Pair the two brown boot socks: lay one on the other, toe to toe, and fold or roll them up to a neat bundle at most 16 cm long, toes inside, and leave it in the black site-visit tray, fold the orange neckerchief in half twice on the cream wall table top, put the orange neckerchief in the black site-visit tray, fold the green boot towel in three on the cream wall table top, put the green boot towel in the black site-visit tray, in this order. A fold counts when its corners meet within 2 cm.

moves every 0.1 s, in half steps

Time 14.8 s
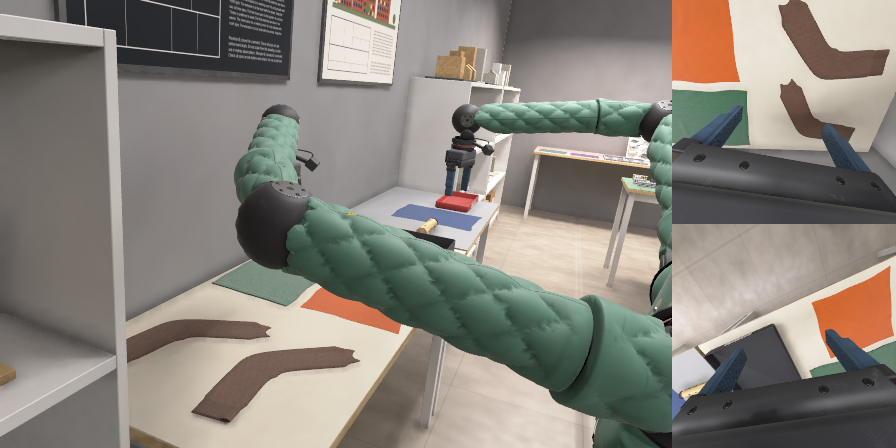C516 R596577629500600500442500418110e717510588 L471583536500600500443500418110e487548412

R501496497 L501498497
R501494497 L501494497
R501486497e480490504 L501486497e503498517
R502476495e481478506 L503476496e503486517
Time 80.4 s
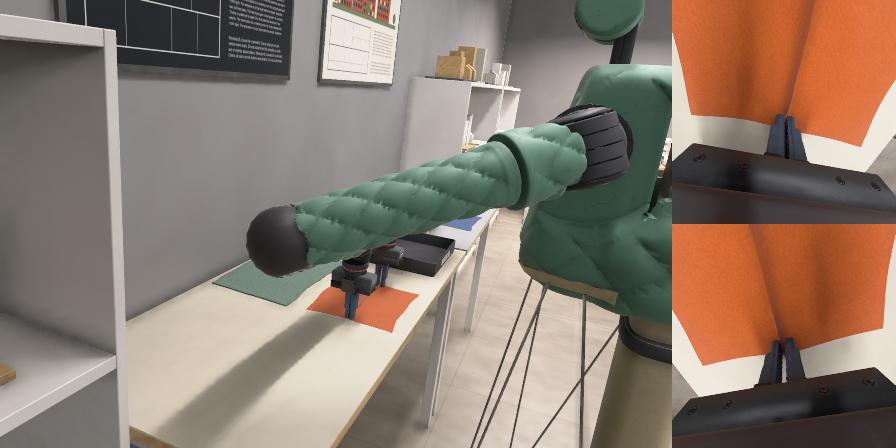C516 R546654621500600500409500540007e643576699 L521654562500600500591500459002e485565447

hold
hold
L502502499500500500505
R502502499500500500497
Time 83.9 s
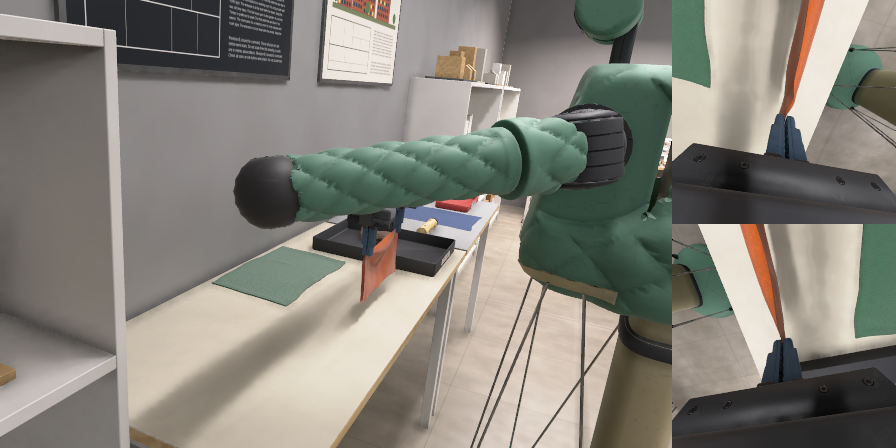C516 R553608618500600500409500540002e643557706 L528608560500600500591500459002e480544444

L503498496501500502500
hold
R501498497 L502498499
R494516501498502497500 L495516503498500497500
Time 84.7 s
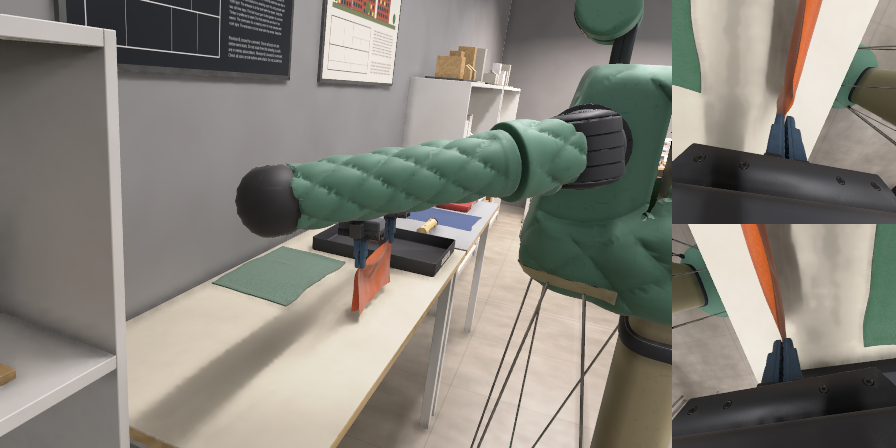C516 R548619620508600496409509541002e640562703 L524619562507600497591492460002e481549445

R466554512494500485500 L467554514493500483500
R465548515493500483500e462520482 L465550515493500483500
R463548516493500483500e460518481 L463548516494500485500
R463546516494500485500 L462546514494500485500
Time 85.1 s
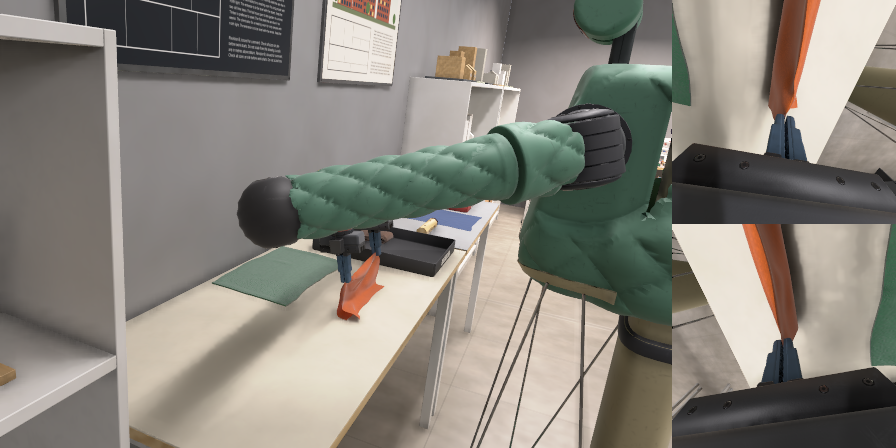C516 R540631623521597490411523540002e633567700 L515631565520598491589478460002e481554448

R463544516494500485500 L462544514494500485500
R463540516494500485500 L463540516494500485500
R462536514493500488500 L463536516495500487500
R465534515494500490500 L465534515496500489500
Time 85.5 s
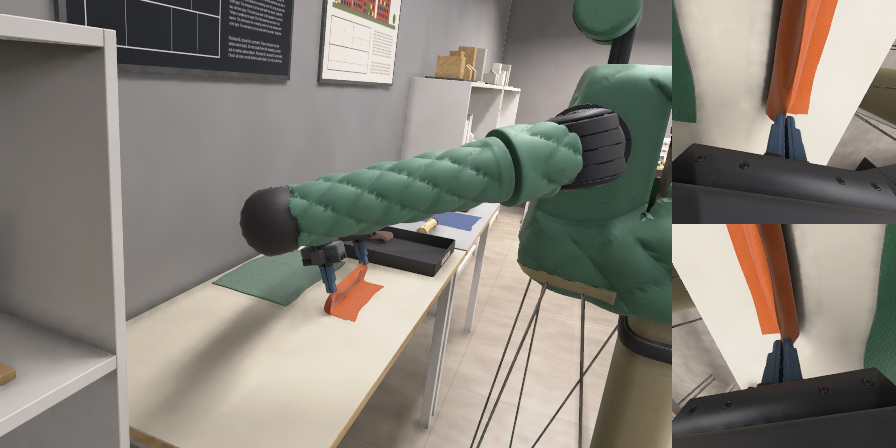C516 R532640627531594485414535538002e625571695 L507641569531594486586466462002e482559454

R467532514496500489500 L465532515496500489500
R467530514497500490500 L467530514496500489500
R467528514497500490500 L468528513495500491500
R470526512497500490500 L470526512495500491500
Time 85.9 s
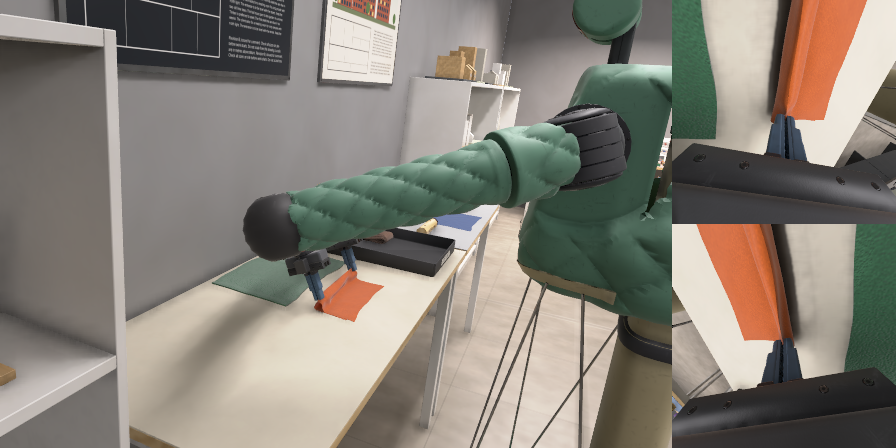C516 R524648630539590482418543537002e617575690 L499648572539591483583458463002e482563460

R475520512496500493500 L475522512498500492500
R483512507498500497500e469504481 L483514507497500495500
hold
R500496500
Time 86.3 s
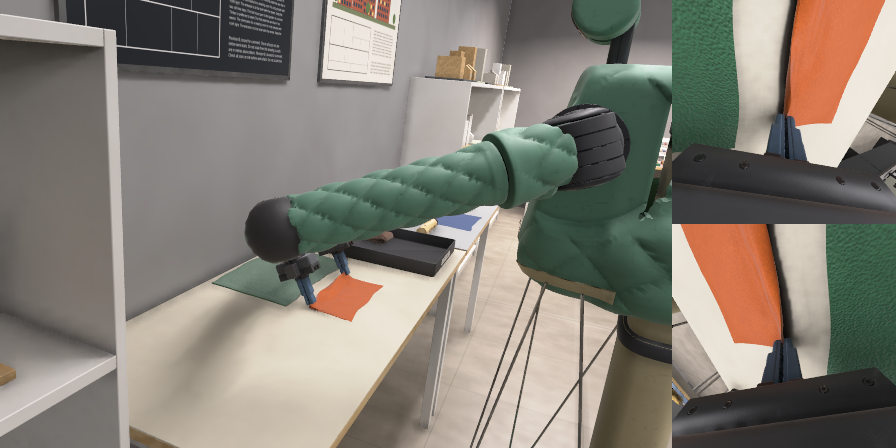C516 R520651632543588480419547536002e612575688 L495651574543588481581453464002e482565464

R502498499500500500500 L504498500501500502500
L503498501
R502498499
hold
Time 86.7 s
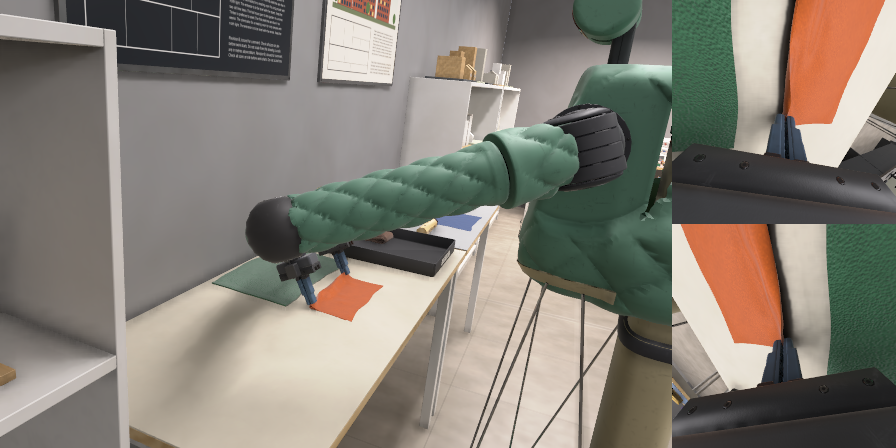C516 R520651632543588480419547536002e612575688 L495651574542589481581454464002e482565463

hold
R503496501 L501498502
hold
hold
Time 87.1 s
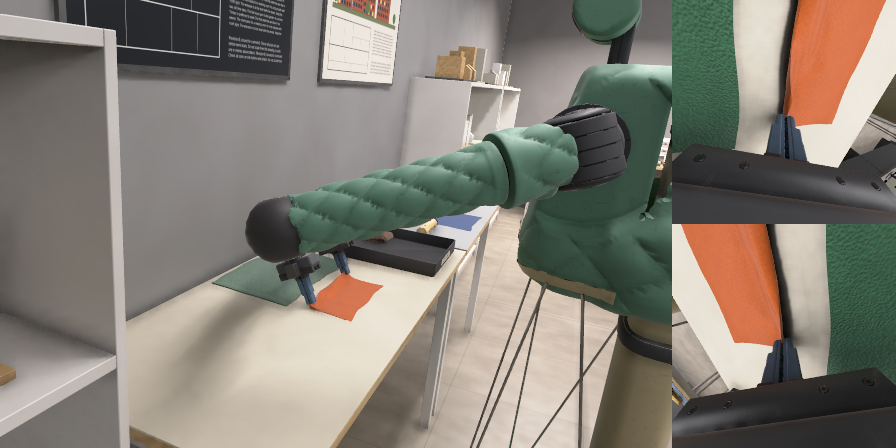C516 R520651632543588480419547536002e612575688 L495651575542589481581454464002e482565464

R502498499500500500535 L502498499500500500535
hold
hold
hold
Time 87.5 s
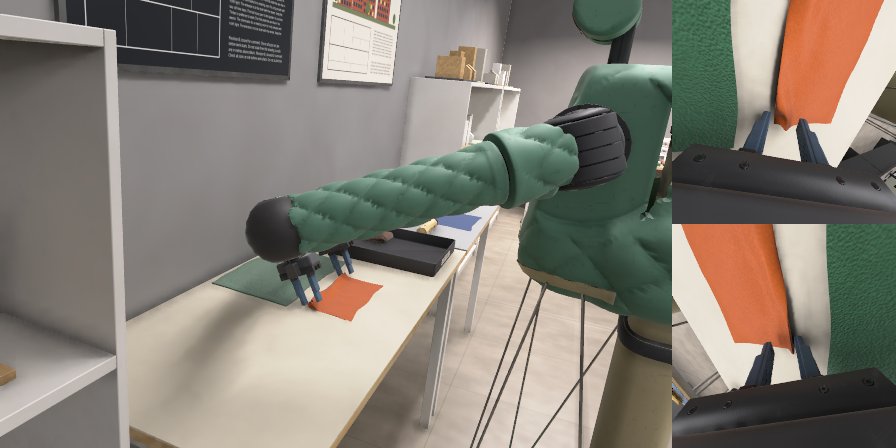C516 R520651632543588480419547536037e612575688 L495651574543589481581454464037e482565464

L500500500
hold
hold
R497490502499496503500 L495490507498498501500
R491476505498492505500 L486476517497492504500
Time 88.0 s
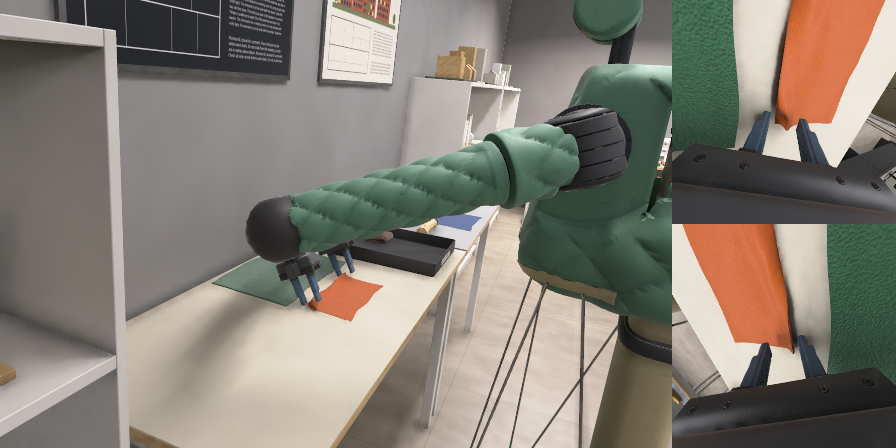C516 R519651633543588481419547535037e612575688 L494651575542589481581453465037e482565465

R504466500494478515500 L493466536494478510500
R526460490491460528500 L507460553488462520500e492480551
R546460484490446535500 L522460568482450526500
R553460480490438540500 L525458578482440529500
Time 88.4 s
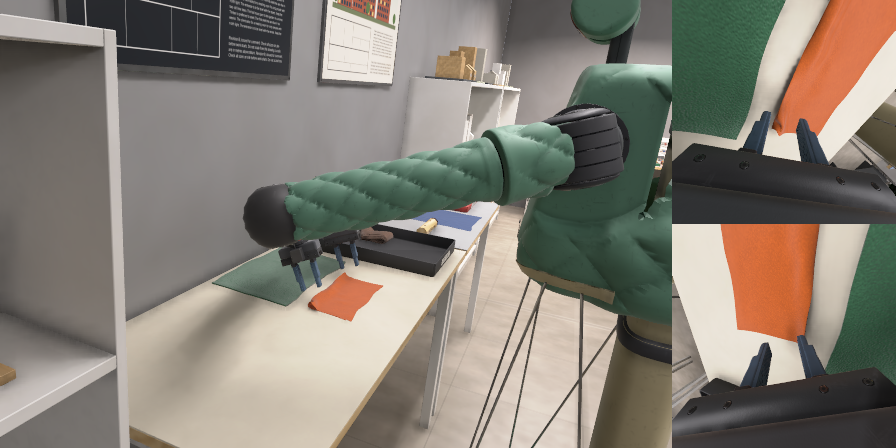C516 R523643631531594486406532509037e620571693 L495643586535592484592463491037e480560472

R554464477494436538500 L528464578484436529500
R552466478497436536500e551478529 L526462579487434530500
R549470477501436531500e544476526 L527468577488436527500
R549472477503432530500e545478523 L530470579489434525500
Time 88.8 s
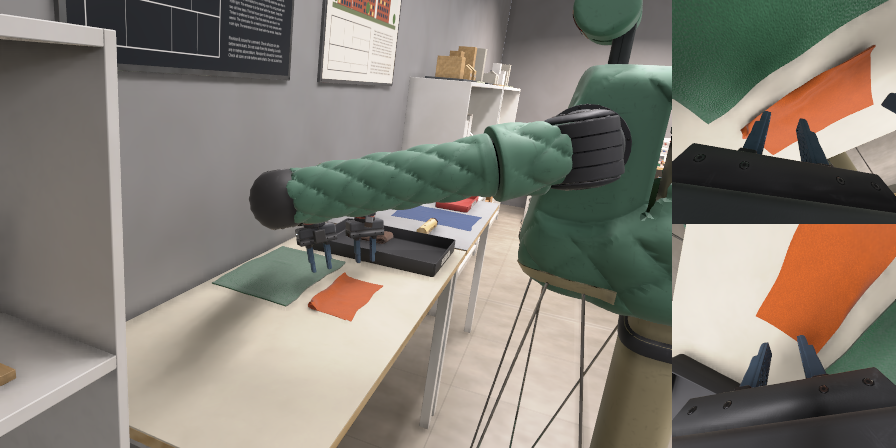C516 R535636626509599494408506462037e633566700 L501636603522597487591485540037e480556486

R543480478504432523500e537486516 L540478581491434521500
R539488483505432518500e527486512 L552488585492434518500
R531500485504438511500e514486508 L560500583493438513500
R517508490503446505500 L560510574493446508500
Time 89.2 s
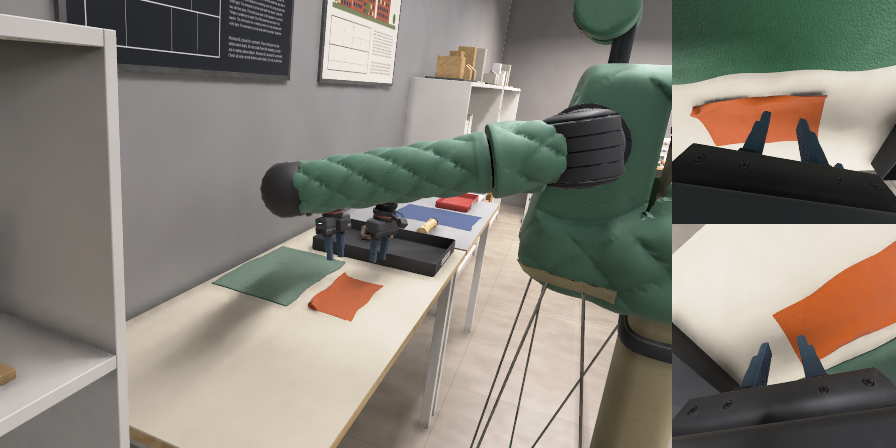C516 R543634623496600498437496422037e641562704 L511634621515598489563499578037e483556504

R510512492504456503500 L553512562494456506500
R506508494501466502500 L542508547496466505500
R506504494500480500500 L526504527499480503500
L511498508
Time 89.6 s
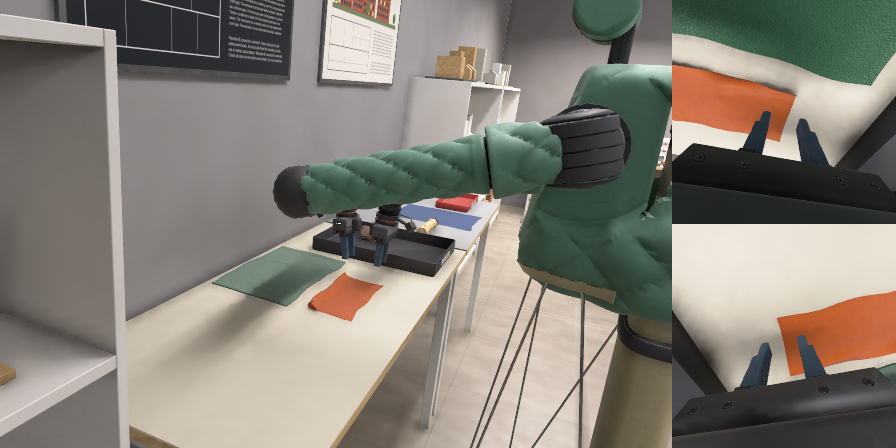C516 R544637622495600498460496409037e641561704 L520637632514598489541504591037e487560516

hold
L501496497500500500500
R501498497
hold
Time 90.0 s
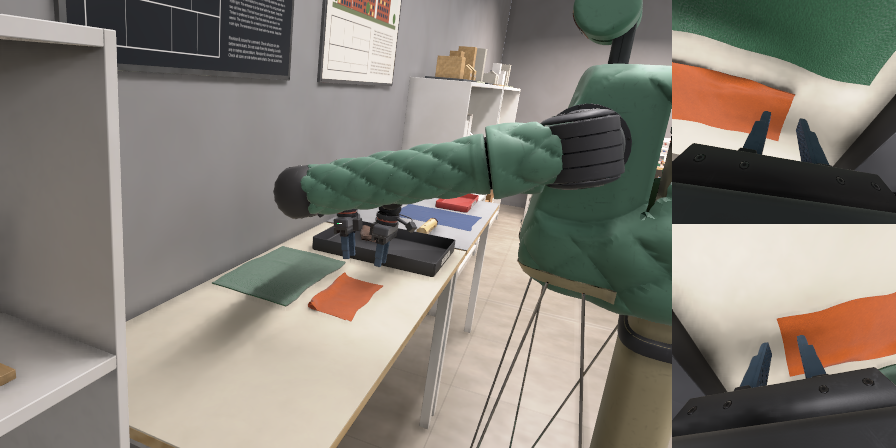C516 R544637622495600498460496409037e641561704 L521636632514598489541504591037e488560516

L501498497
R500498496 L500496496
hold
hold
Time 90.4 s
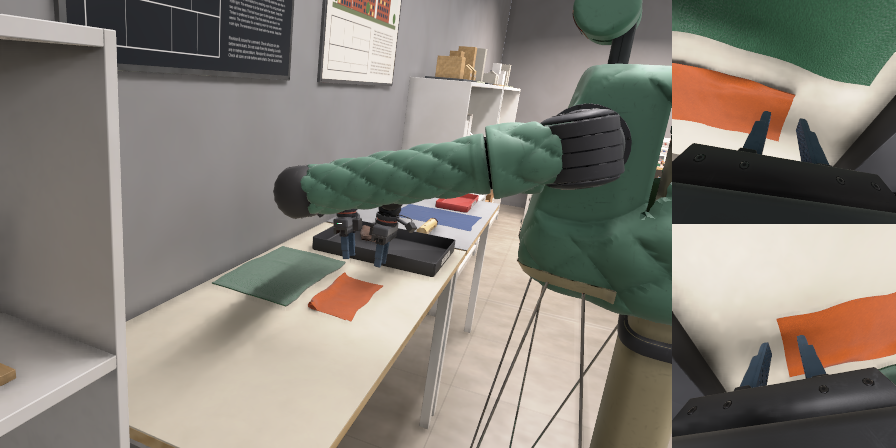C516 R544637622495600498459496409037e641562704 L520636632514598489541504591037e487559516

hold
R501520493500498500500 L501522497
R501544490 L499546498
R502558487 L496560497501498497500
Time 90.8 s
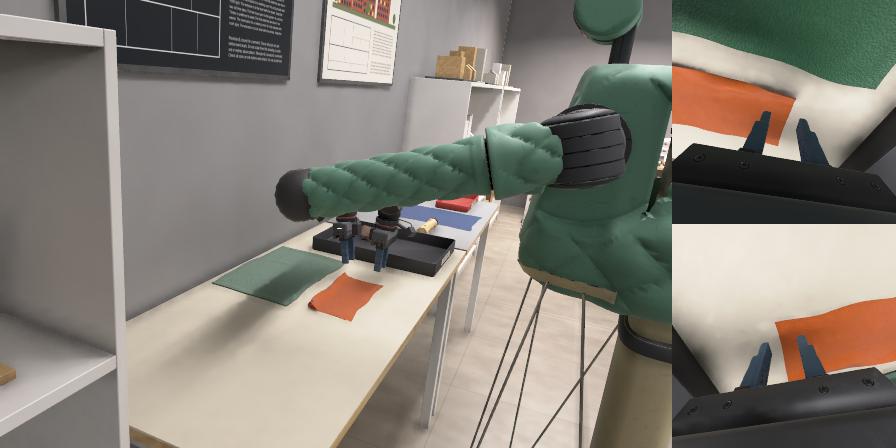C516 R544642621496600498460496408037e640564703 L520642632514598489541504591037e488562516

R500554488 L496554500
R502546492503498501500e487520489 L498548497
R503536496 L501536497
R501522497 L501524497
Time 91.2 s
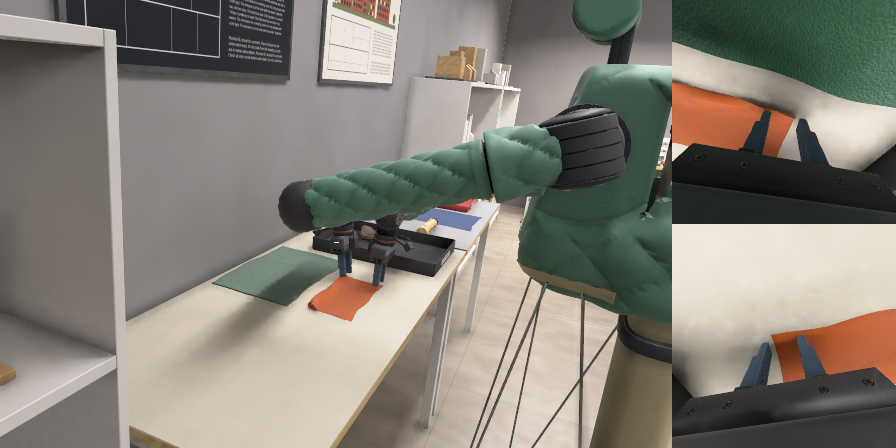C516 R544652620495600499461497408037e639569701 L519653632515598490540503592037e490568517

R503514496 L503514496
R501506497 L501504497
hold
hold
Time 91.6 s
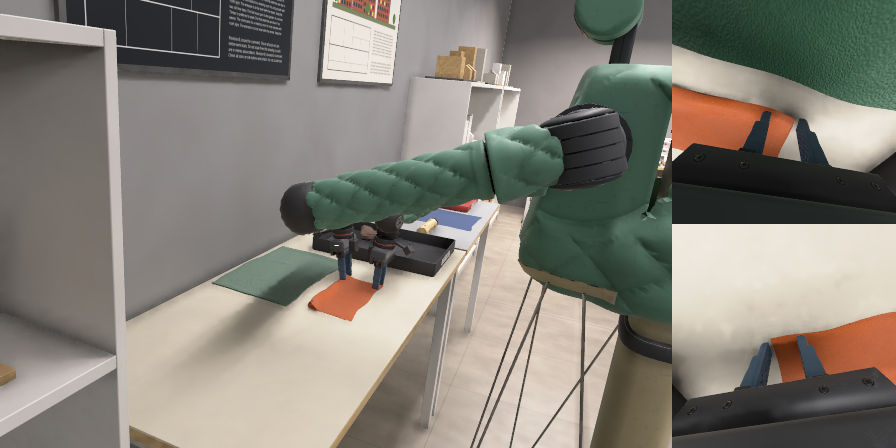C516 R544654620495600499461497408037e639570701 L520654632515598490540503592037e491569517

R500502496499500498497 L500504496498500501497
R499502494 L498504492
R498502492498500501500 L499504489
R499502489498500501497 L498504488498500501500
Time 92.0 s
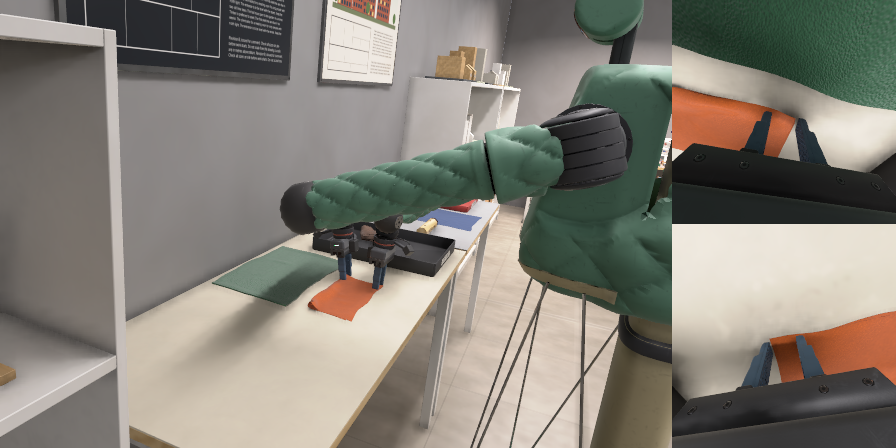C516 R544654619496600498461496408034e639570701 L520654632515598490540503592035e491569516

R499502489498500501500 L498504488497500502497
R498502488498500501497 L498504488
R498502488497500502500 L498504488496500500497
R499502489497500502497 L497504486494500501500
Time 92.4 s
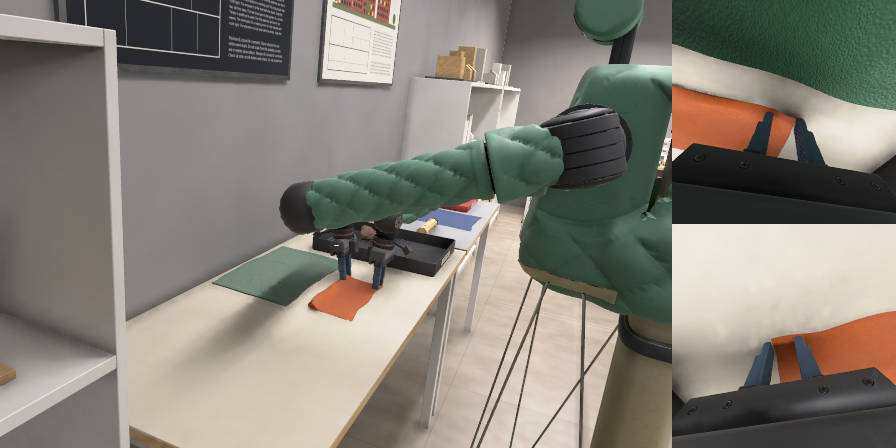C516 R544654619495600497461495408030e638570700 L519654632515598489540504592031e490568516

R497502490497500502500 L497504486495500503497
R497502490495500503497 L495504487495500503500
R498502488 L495504487492500502497
R498502488493500504497 L495504487492500502500
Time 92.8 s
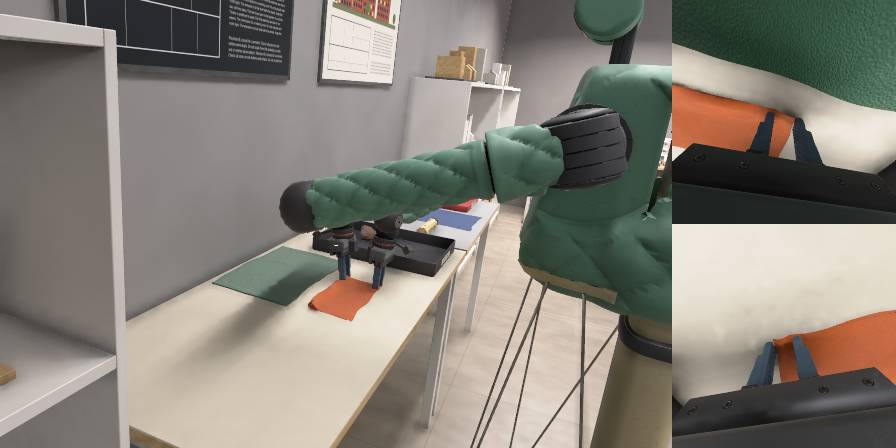C516 R544654618495600496461494408026e639570700 L519654631514598487540506591027e490568516

R498504488491500505500 L498504488490500503497
R497504490491500505497 L497506486491500505500
R496504489 L498506488493500504497
R495504487497500502497
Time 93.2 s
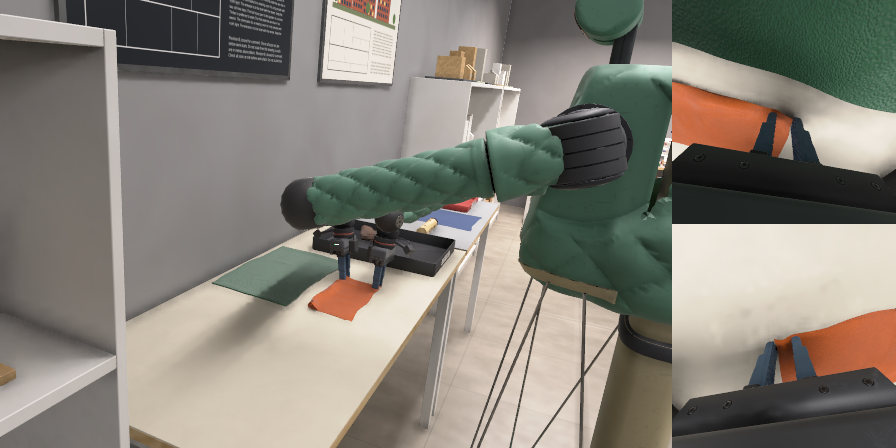C516 R543654617493599492461490408022e640571700 L519654630512598484540510591023e491567518

R496504489497500502497 L498506488496500500497
hold
R499502494497500502497 L500504491497500502497
R499500494 L498500492
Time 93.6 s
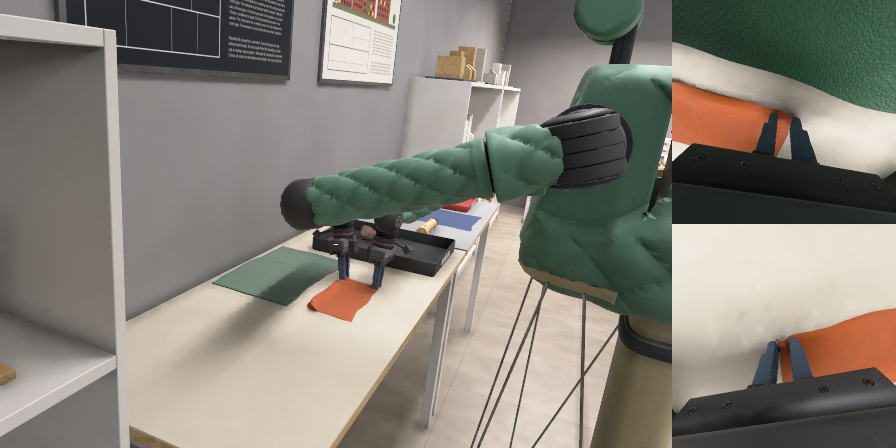C516 R543654616493599491461489409018e640571700 L518654629512598483540511591019e491567518

R500498496499500503497 L499500494498500501497
hold
R503498496498500501497 L502500495498500501497
hold
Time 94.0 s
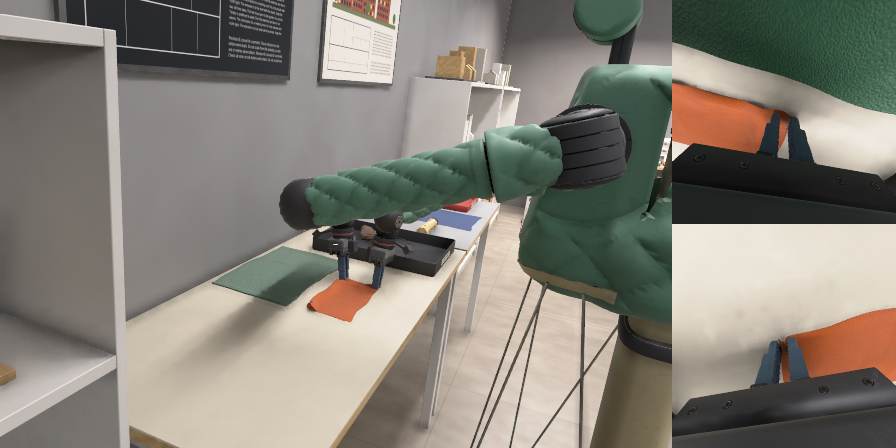C516 R543654616492599491461488409013e640571700 L518654629512598483540511591013e490567518

R502498499500500500497 L503500496498500501497
hold
R501496497500500500497 L501496497500500500497
R501492497 L501494497
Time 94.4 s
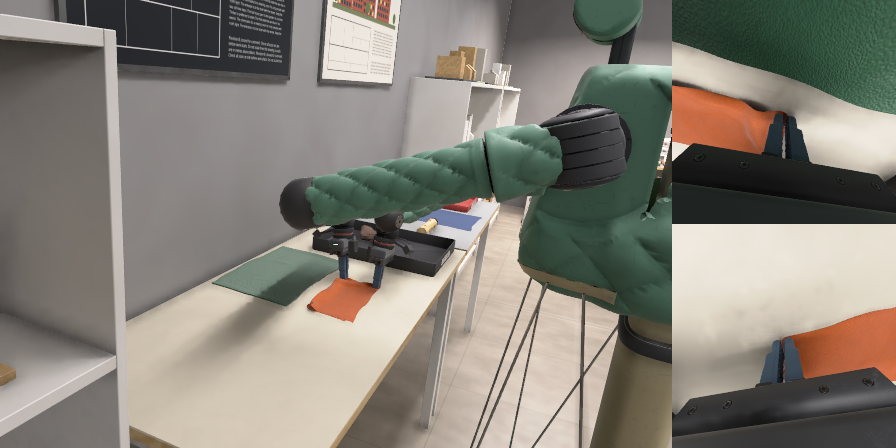C516 R543654616492599491461488409004e641571700 L518654629511598483540512591005e490566518

R501494497500500500497 L501494497500500500497
hold
hold
hold
hold
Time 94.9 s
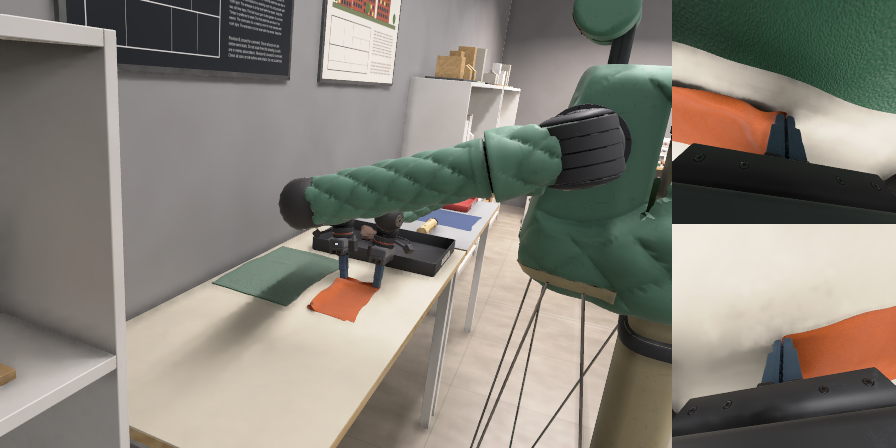C516 R543653616492599490461488409002e641571701 L518653629511598482540512591002e490566518

R497494495503500501507 L501496497500500500507
R493492492506500499500
R490492490507500496500
R487496489507500496500
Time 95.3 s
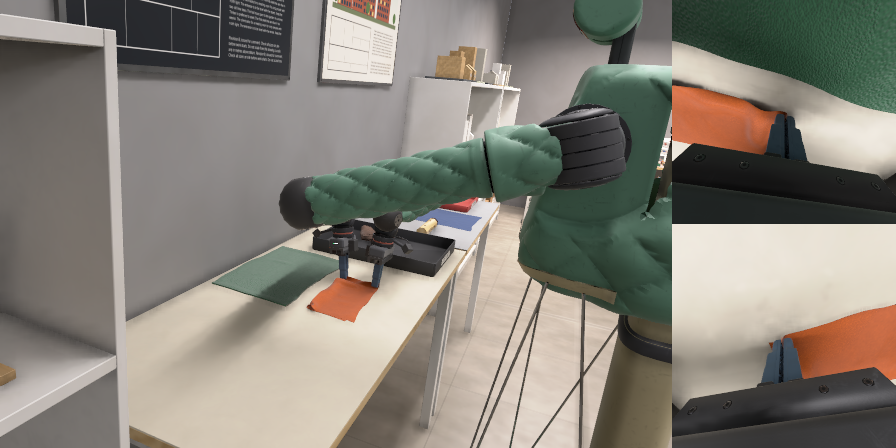C516 R541652615493600494461492408002e637571700 L518653629511598482540512591002e490566518

R488500491508500498500
R491502491508500498500
hold
R500498496
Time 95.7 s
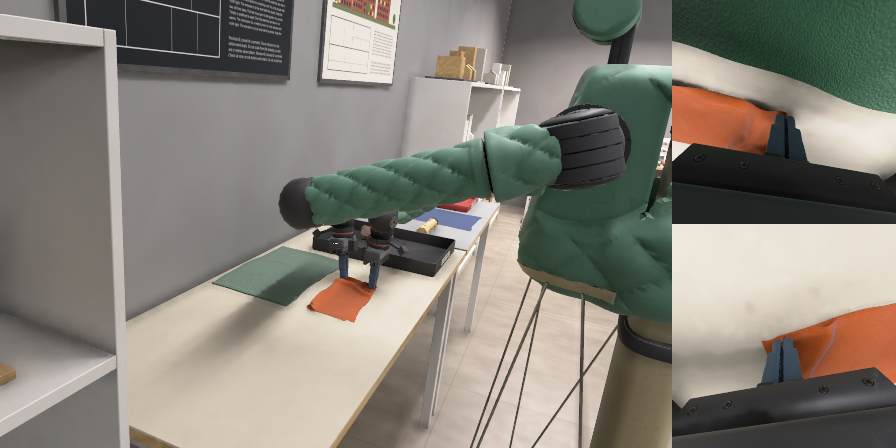C516 R539653614495600498461497408002e633572698 L518653629511598482541512591002e490566518

hold
hold
R503496505500500500535
R507496512e506490506
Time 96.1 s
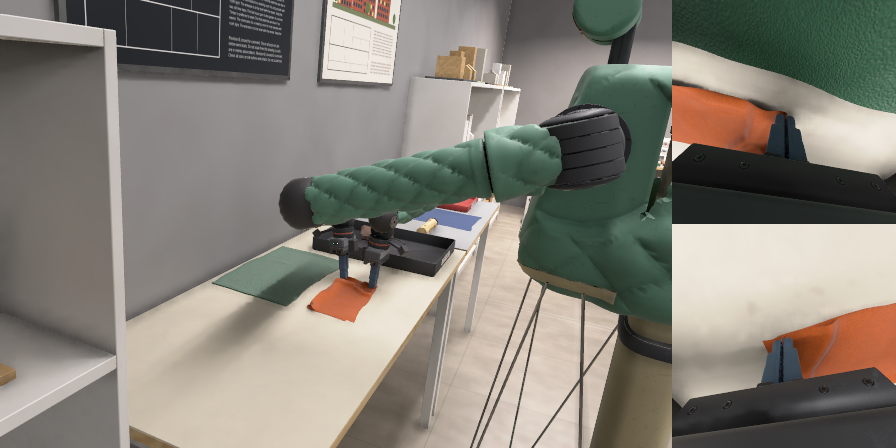C516 R540653615495600498461496408004e633572698 L518653629511598482541512591002e490566518

R509496516
R508498514
R507500508
hold
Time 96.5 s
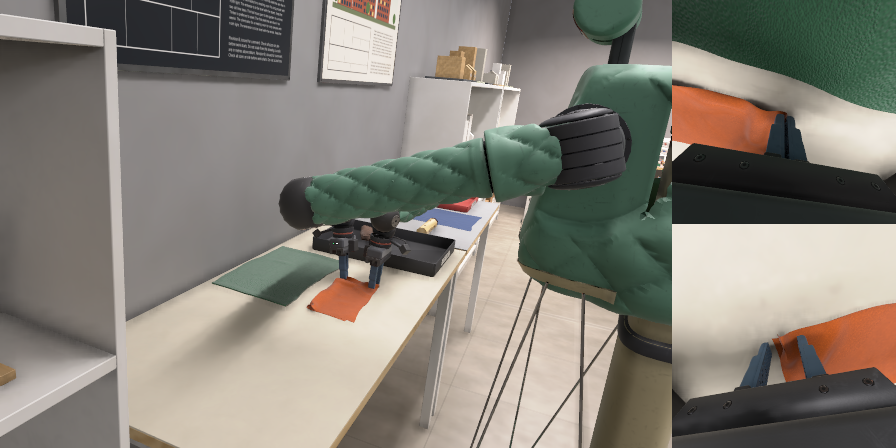C516 R541653618495600498461496408037e636570700 L518653629511598482540512591002e490566518

hold
hold
R503498501
R505500504
R505502502
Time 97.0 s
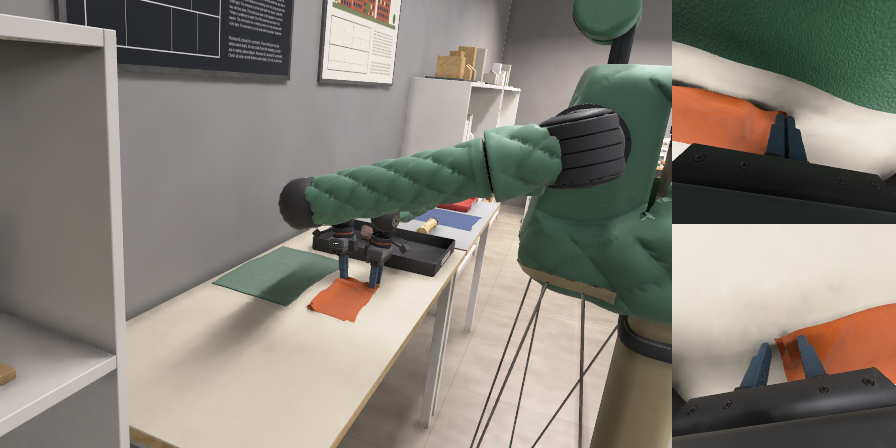C516 R542653619495600498461496408037e637570700 L518653629511598482540512591002e490566518

R503504498
R501504497
hold
R501500497
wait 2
R500500496500500500496
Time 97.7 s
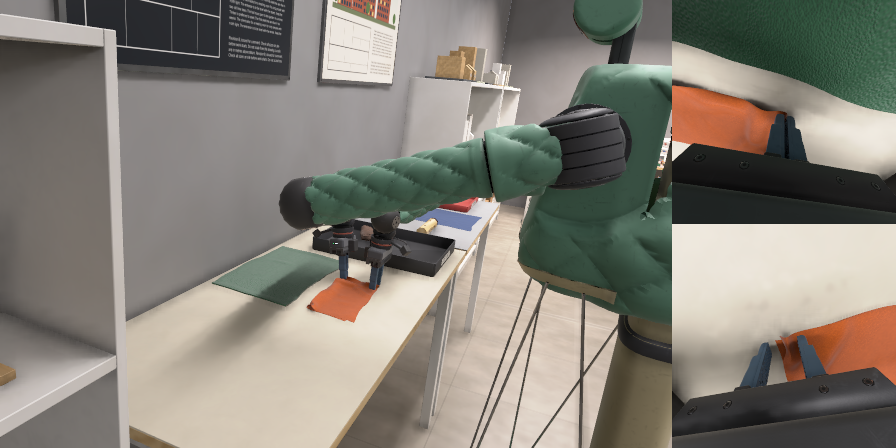C516 R542654619495600498461496408037e637570700 L518653629511598482540512591002e490566518

R499502494
R498502492
R497502490498500501500
R497502490498500501496
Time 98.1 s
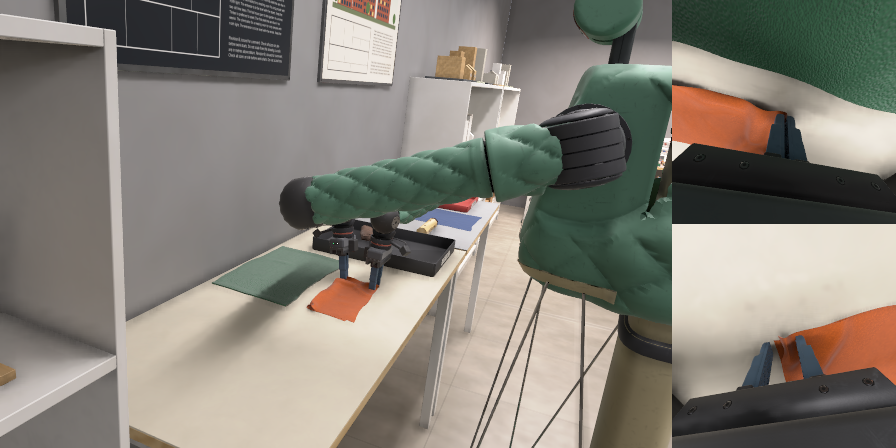C516 R541654618495600498461496408034e636570700 L518653629511598482541512591002e490566518

R498502492
R498502492499500503496
R498500492497500504500
R500502491497500502496
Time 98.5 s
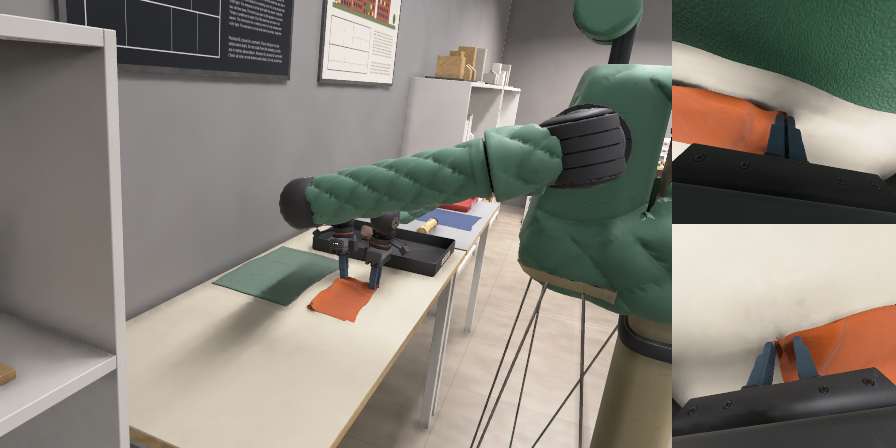C516 R541654617494600497461495408026e636571699 L518653629511598482540512591002e490566518

R499502489497500502500
R499502489497500502496
R499502489495500503500
R497502490495500503496
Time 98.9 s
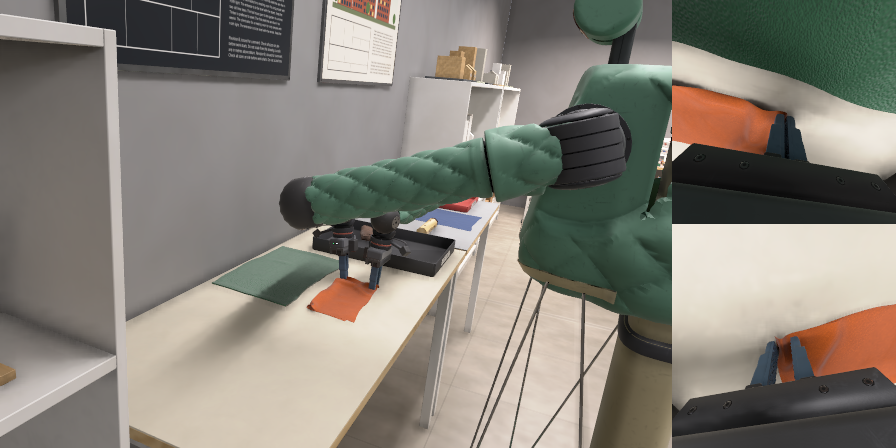C516 R541654616494600495461493408020e637571699 L518653629511598482541512591002e490566518

R497502490495500503500
R497502490495500503496
hold
R499502494498500501496
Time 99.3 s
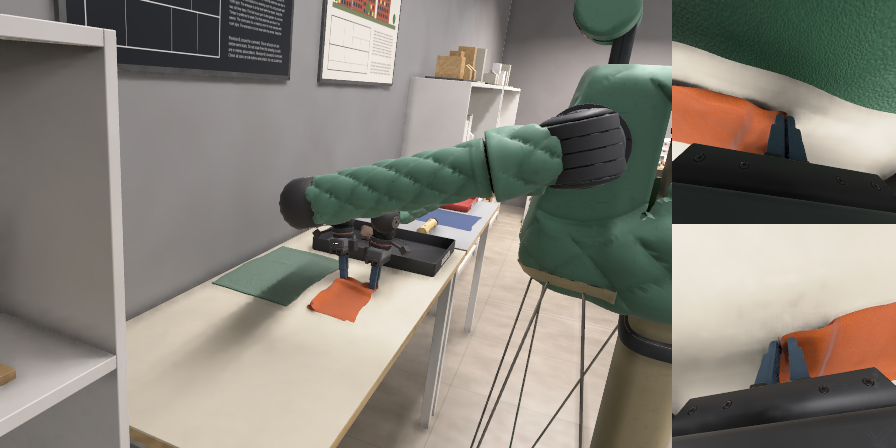C516 R540654615493599492461490408013e637572699 L518653629511598482540512591002e490566518

hold
R499502494498500501497
hold
R501502497500500500497
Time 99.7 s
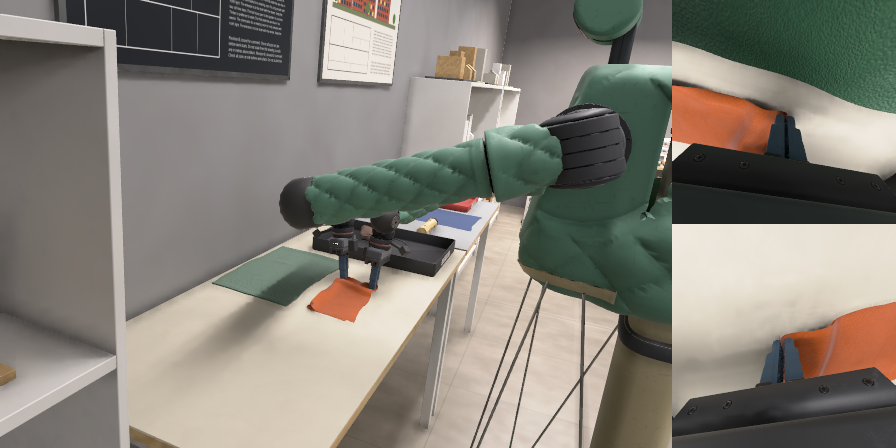C516 R540654615493599492461490408004e637572699 L518653629511598482540512591002e490566518

hold
hold
R503484496 L500480496502500499490
R501464493503500501500 L500460491503500498500
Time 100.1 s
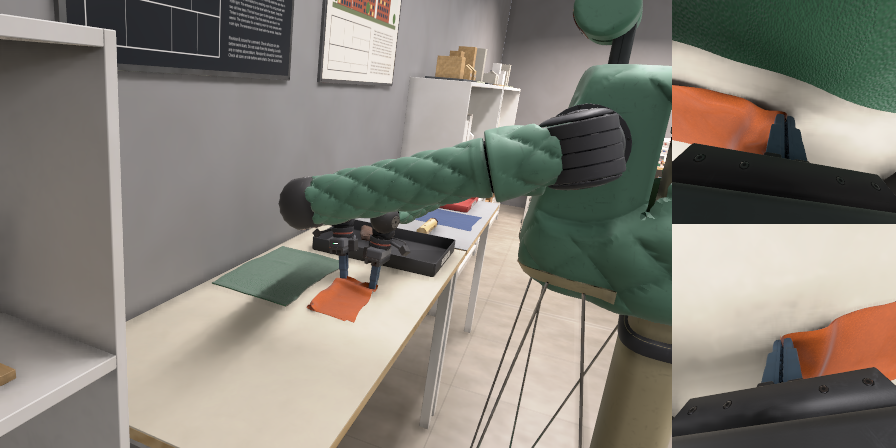C516 R540653615493599492461490408002e637571699 L518652629512598483541511591002e490566517

R498442492504500500500e478476501 L496438484505500497500
R499426489507500496500e472468504 L494424481505500497500e481466478
R496410489507500496500e470464503 L494408481507498496500
R496406489507500496500e470462503 L494402481507498496500
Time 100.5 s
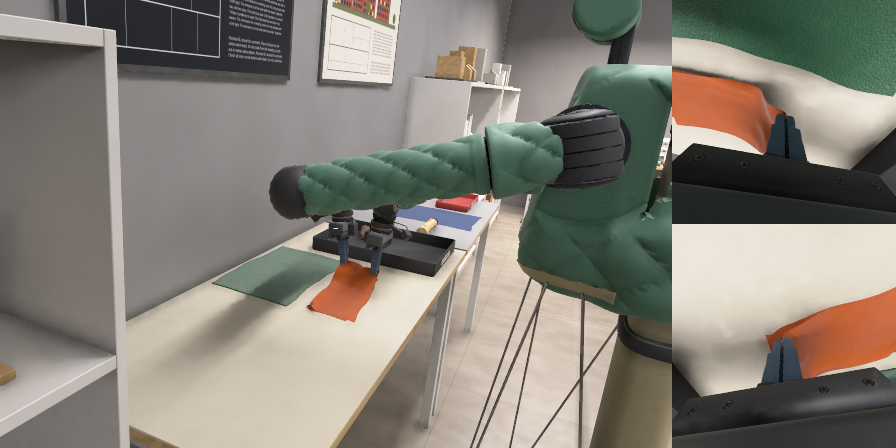C516 R539638613494600496461494408002e633565701 L517636625514598487540506591002e485558510

R498404492507500496500e472460504 L496402484507500496500
R502402495505500497500e474458503 L496398489505500497500
R502402499503500498500e480456504 L501400493503500498500
R502398503503500498500e486454508 L502396499503500498500
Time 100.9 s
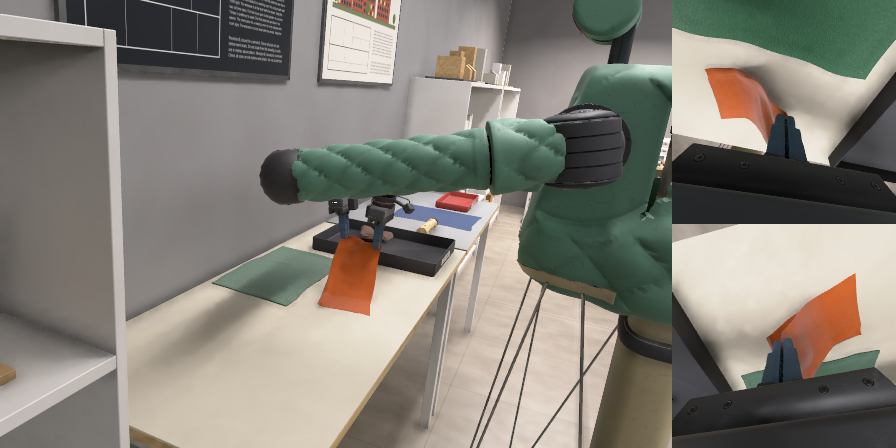C516 R539618613496600500461498408002e629555702 L516615623515598492540502592002e481548505

R506398506503500498500e490454508 L505398504
R507400508e496454509 L505398509502500499500
R507402512e500456509 L509402511
R507410512e501460506 L508410510
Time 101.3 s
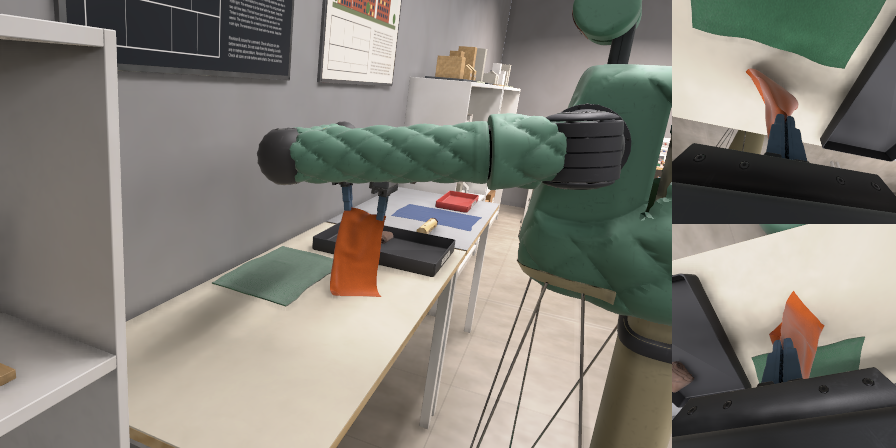C516 R540596615496600501461500408002e629544705 L517594625516598493540500592002e480538506

R505428509e500468504 L505426509
R503446505 L504444507
R503472501 L503472501
hold
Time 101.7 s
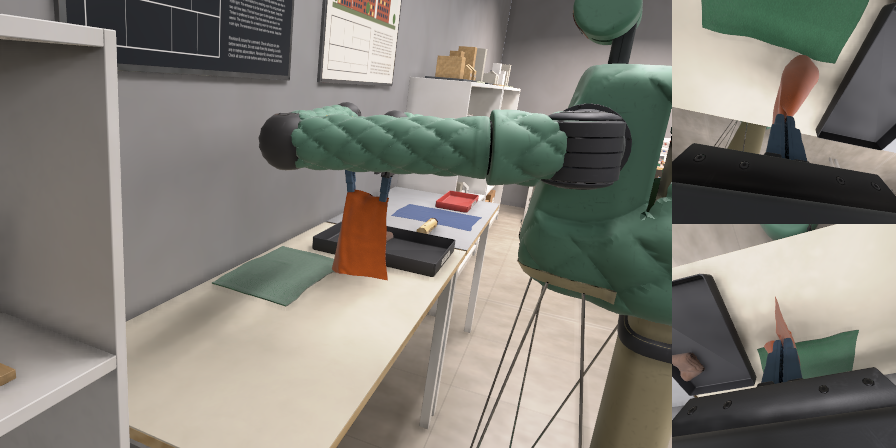C516 R541585617496600501461500408002e630538706 L517582627516598493540500592002e480532508

L501498497
hold
hold
hold
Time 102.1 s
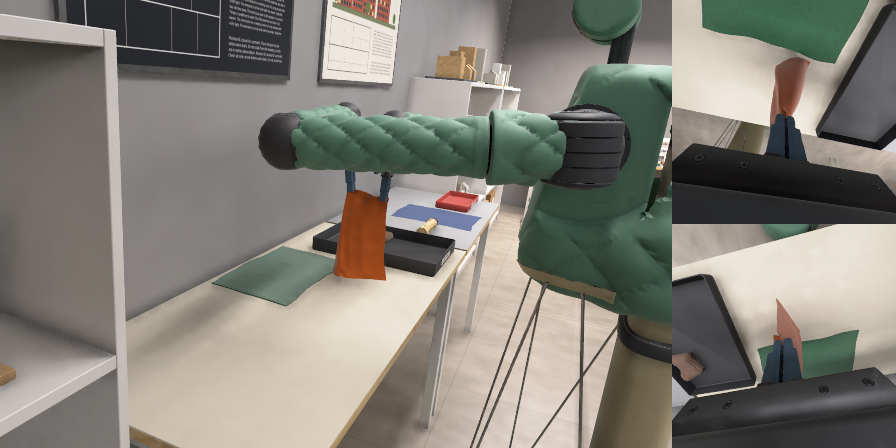C516 R541585617497600501461500408002e630538706 L517582627516598493540500592002e480532508

hold
hold
hold
hold
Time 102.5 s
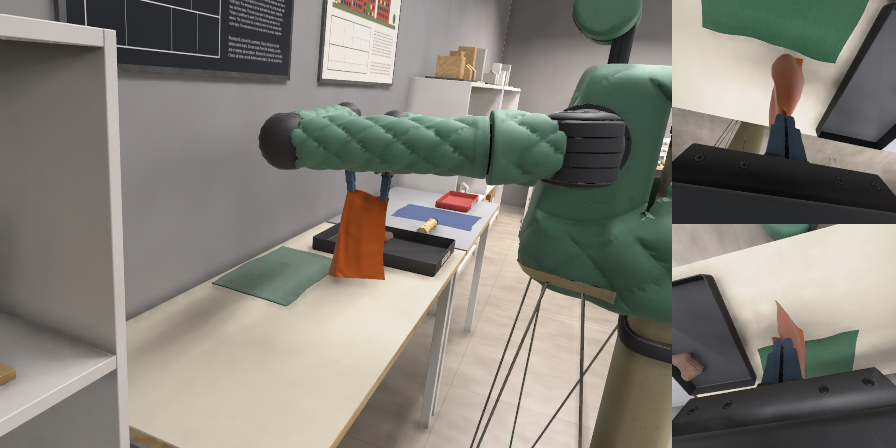C516 R541585617497600501461500408002e630538706 L517582627516598493540500592002e480532508

hold
hold
R501496497
hold
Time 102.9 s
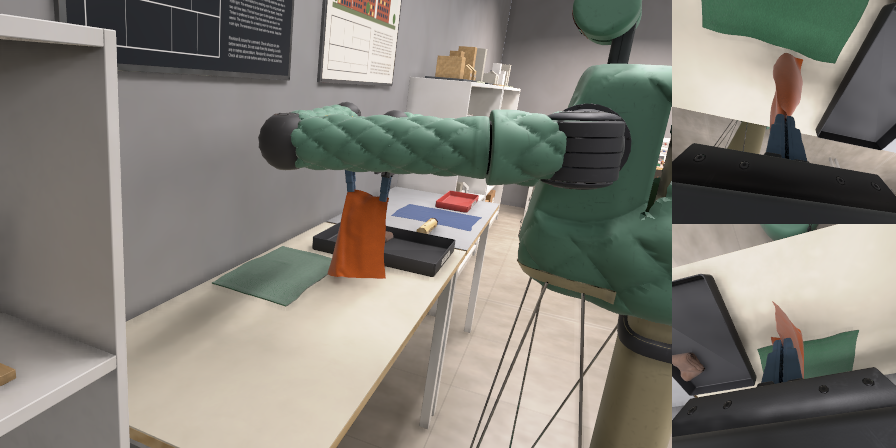C516 R541585617497600501461500408002e630538706 L517582627516598493540500592002e480532508

hold
hold
hold
hold
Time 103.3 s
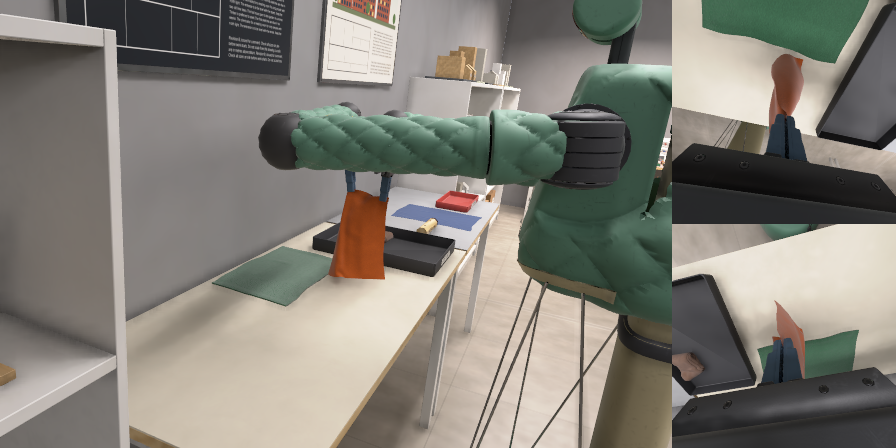C516 R541585617497600501461500408002e630538706 L517582627516598493540500592002e480532508

hold
hold
hold
hold
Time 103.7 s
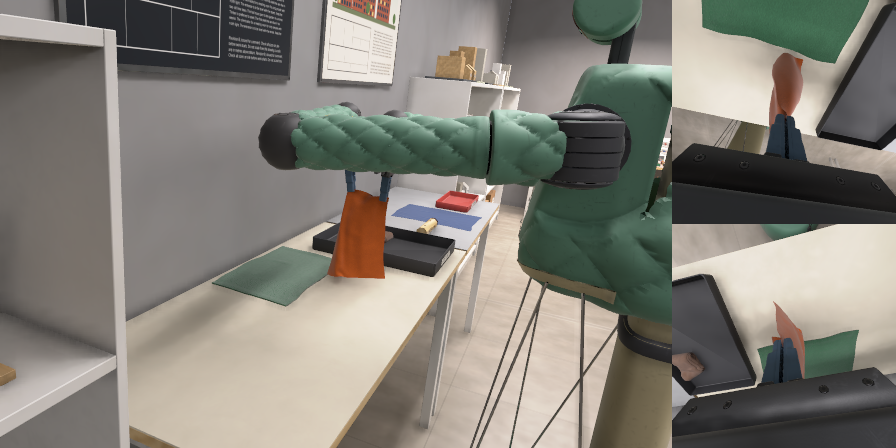C516 R541585617497600501461500408002e630538706 L517582627516598493540500592002e480532508

hold
hold
hold
hold
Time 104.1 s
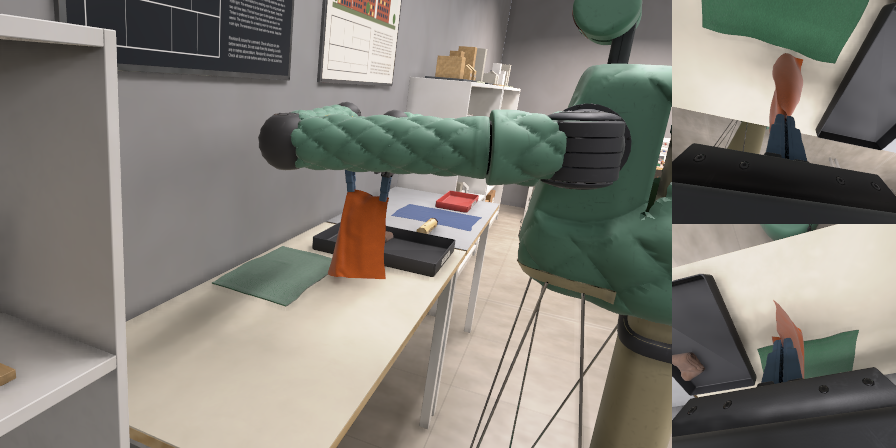C516 R541585617497600501461500408002e630538706 L517582627516598493540500592002e480532508

hold
hold
R502512474 L502514474
R501530452 L501532453
